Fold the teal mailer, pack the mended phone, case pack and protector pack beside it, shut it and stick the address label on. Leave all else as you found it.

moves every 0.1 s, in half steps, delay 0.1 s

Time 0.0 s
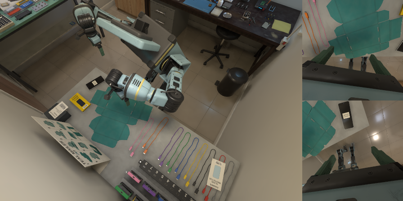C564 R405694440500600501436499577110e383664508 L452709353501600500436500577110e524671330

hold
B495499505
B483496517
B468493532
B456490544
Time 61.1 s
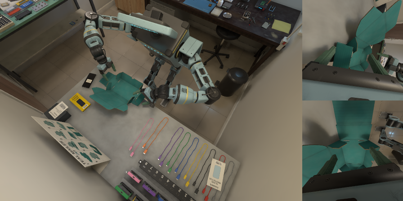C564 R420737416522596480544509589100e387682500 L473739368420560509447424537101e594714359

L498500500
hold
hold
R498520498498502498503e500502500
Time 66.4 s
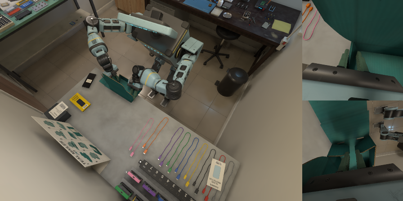C564 R427749411520597486557500582019e389683490 L460753376471569434420520556022e532699361

L505500495503500508500
L503500492505498509500
L503500492507498507500
L503500492505498507500
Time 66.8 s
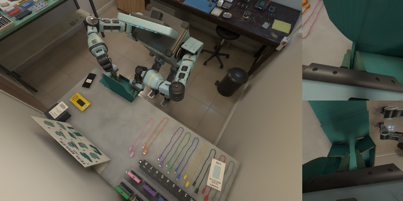C564 R427749411520597486557500582019e389683490 L461752376464569437419510557013e537700359

L503500494503498505500
hold
hold
hold
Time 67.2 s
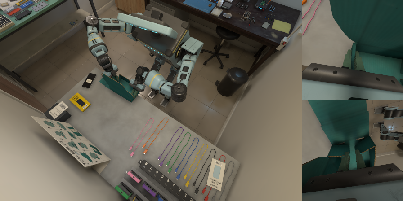C564 R427749411520597486557500582019e389683490 L461752376461569440418504558010e540701358

hold
hold
hold
hold
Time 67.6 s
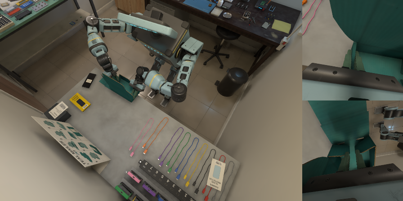C564 R427749411520597486557500582019e389683490 L461752376461569440418504557009e540701358

hold
hold
hold
hold
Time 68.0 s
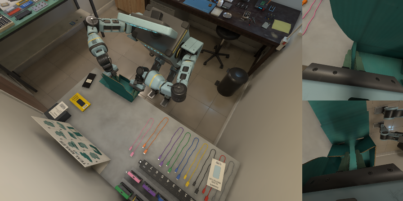C564 R427749411520597486557500582019e389683490 L461752376461569439418504557009e540701358

hold
L503516494493498491507
L505532493488498484500
L503536492490498486507
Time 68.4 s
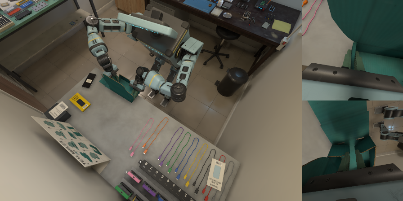C564 R427749411520597486557500582018e389683490 L461753376462568437418507557011e539702358

L505546495497498490507
L505546495501498492507
L503548494
L503544492499500496507
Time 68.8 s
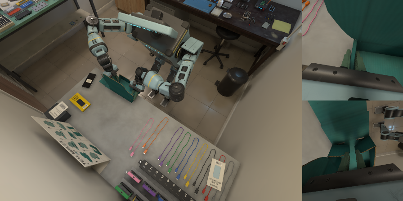C564 R427749411520597485558501582019e389683490 L462756376466569436418511557015e537703359

R500512500502498500500 L501540492
hold
hold
L501536492492500499510
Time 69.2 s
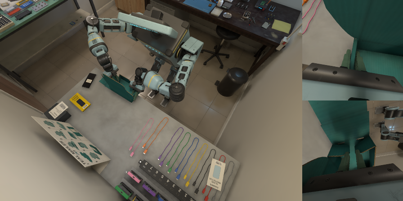C564 R427749411520597485557501582019e389683490 L462757376467571438418511557014e537703359

L501536492492500499505
L498532488
R496514499
hold
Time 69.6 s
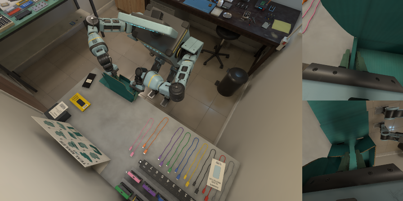C564 R427749412520597485557501582019e389683490 L462757376467572438419512557019e537703359

L496524487
L496516487
L495512489
L497512490
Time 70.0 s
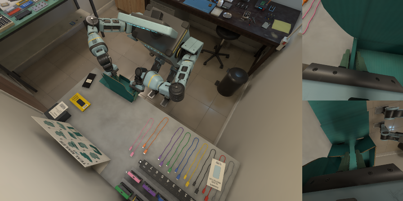C564 R427749411520597485557501582019e389683490 L462757376468571438419513557019e537703359

L497518492
L499526492
L499532492
L499536490
